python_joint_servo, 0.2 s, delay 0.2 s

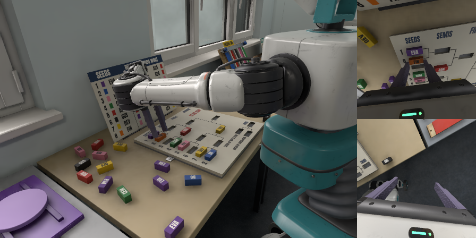R joints 102 88 -85 117 -82 105 -138, 340 -419 175, 0 0 -100, -19 -98 0, 128. L joints 79 37 -81 63 97 -101 52, 507 262 47, -30 -15 -94, 42 -91 1, 49. Torso joints 308. Base. Camera -248 570 488, 80 -42 -43, -48 -88 -4
right.servo_j([1.772, 1.533, -1.479, 2.049, -1.424, 1.825, -2.410])
right.gripper.move(0.128)
left.servo_j([1.382, 0.644, -1.408, 1.102, 1.686, -1.758, 0.903])
left.gripper.move(0.049)
torso.move(0.308)
base.move(0.000, 0.000, 0.000)

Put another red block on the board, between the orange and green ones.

right.servo_j([1.772, 1.533, -1.479, 2.050, -1.425, 1.825, -2.409])
left.servo_j([1.449, 0.847, -1.413, 1.266, 1.688, -1.782, 0.893])
left.gripper.move(0.043)
